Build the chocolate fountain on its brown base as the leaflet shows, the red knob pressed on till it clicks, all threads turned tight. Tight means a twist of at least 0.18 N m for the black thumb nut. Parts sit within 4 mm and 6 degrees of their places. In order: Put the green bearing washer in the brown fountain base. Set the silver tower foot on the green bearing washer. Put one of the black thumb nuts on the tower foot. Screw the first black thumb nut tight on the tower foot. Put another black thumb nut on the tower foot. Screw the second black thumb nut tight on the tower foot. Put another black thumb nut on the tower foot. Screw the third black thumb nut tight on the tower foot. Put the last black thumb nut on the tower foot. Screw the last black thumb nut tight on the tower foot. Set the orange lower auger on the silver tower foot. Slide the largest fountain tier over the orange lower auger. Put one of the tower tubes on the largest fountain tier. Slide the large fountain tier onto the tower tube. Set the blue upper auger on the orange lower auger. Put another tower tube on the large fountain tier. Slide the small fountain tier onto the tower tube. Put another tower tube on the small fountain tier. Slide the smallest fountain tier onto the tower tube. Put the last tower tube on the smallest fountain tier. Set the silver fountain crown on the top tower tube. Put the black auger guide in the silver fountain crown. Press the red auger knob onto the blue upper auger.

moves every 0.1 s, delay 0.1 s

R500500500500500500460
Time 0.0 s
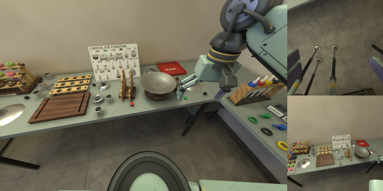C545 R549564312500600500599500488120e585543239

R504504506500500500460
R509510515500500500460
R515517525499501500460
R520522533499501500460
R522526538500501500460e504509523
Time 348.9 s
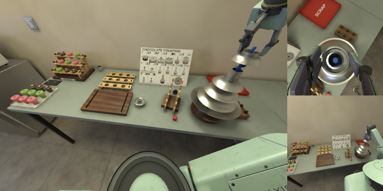C545 R605533349545587523545500411054e580536263

R500500500
R499505500
R499510500
R500512500
R500511499
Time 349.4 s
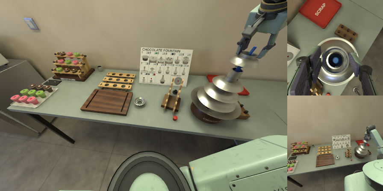C545 R605535349545587523545500411054e581537263

R500511499
R500512499
R500512500
R500511500e501501493
R500511500e500498491
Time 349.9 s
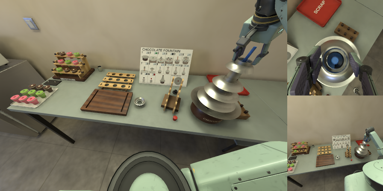C545 R605542348545587523545500411054e583541260

R500512499e501499491
R500510500
R501509500
R501508500
R500507500
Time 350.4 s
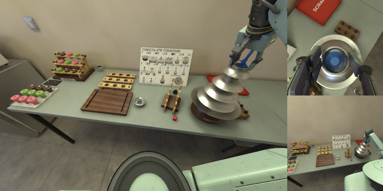C545 R606548348545587523545500411054e584541257

hold
hold
R500500500
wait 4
R500501500
hold
hold
R500501500500500500510
hold
hold
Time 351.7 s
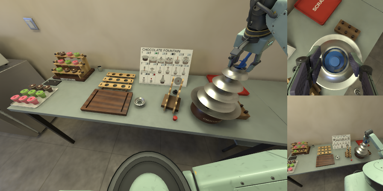C545 R605550348545587523545500411056e585542256

hold
R497495498
R491488495
R481485491
R471487486
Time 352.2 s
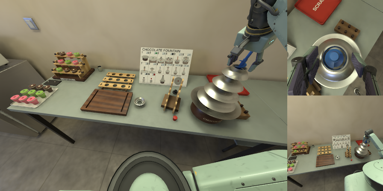C545 R604548347544587523545500411064e584541256

R468492484e499497495
R471496486e501502498
R475501496500500499496e501503504
R476505509e498498511
R477504519499499500500e496495520
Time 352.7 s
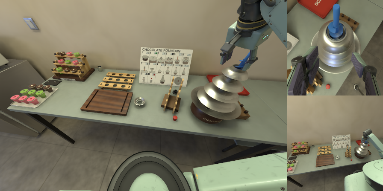C545 R589544341546586524545500411063e584540254

R482499526498497502500e492491524
R492490525498497504500e490489525
R502479518498498505500e490489522
R512477505e493491510
R519483491501501499500e500499495
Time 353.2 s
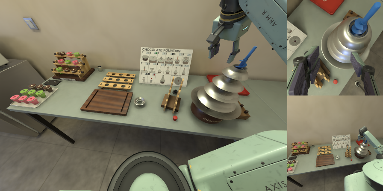C545 R582540352541589522548500412060e579535266

R519495480502503497500e507506482
R513509475502503497500e511511475
R507516477501502497500e511513476
R504519483e508511478
R502515490e503504483
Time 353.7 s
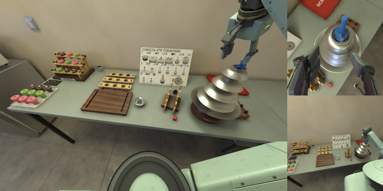C545 R589540343545586523545500411060e582538258

R501507495
hold
hold
hold
B502502500
